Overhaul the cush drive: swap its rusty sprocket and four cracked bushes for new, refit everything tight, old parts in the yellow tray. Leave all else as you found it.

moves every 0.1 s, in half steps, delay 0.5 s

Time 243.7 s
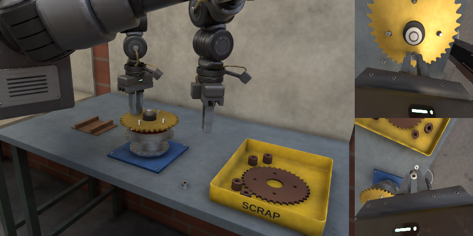C522 R521578421500600500509500400016e536484367 L469588474500600500424500435016e448491524

L502500501500620500500
L502500501500622500500
L502500501500620500500
L502500501500620500500e500478485
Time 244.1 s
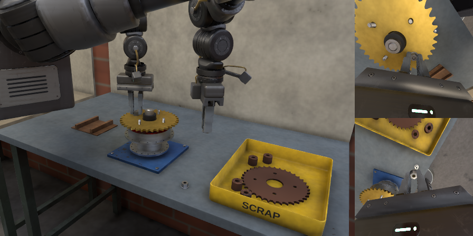C522 R521578421500600500509500400016e536484367 L468588474500600500401500516016e448487522

L503500499500620500500
L503500499498622499500
L503500499498620499500
L503500499498622499500e499482487
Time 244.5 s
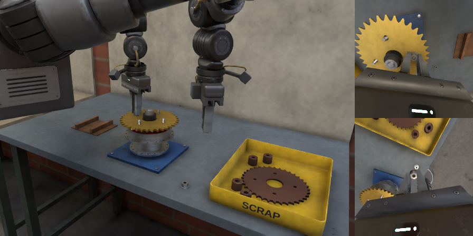C522 R521578421500600500509500400016e536484367 L468588474499600500449500586016e448484520

L501500498498622499500
L501500498498620499500
L501500498500620500500
L501500498500622500500e500484485
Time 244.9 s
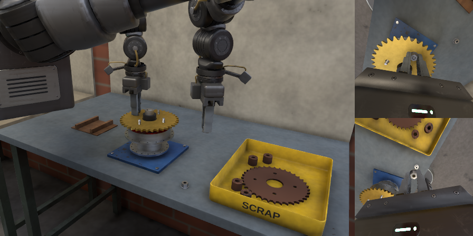C522 R521578421500600500510500400016e536484367 L468588474499600500533500595016e448480518

L501500498500620500500
L501500498499620502500
L501500498499622502500
L501500498500620500500e501502503
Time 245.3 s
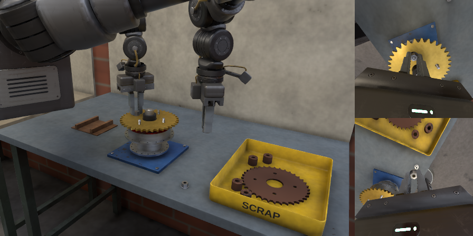C522 R521578421500600500509500400016e536484367 L468588474500600500594500535016e448477515

L501500498500612500510
L501500498500572500500
L501500498500530500500
hold
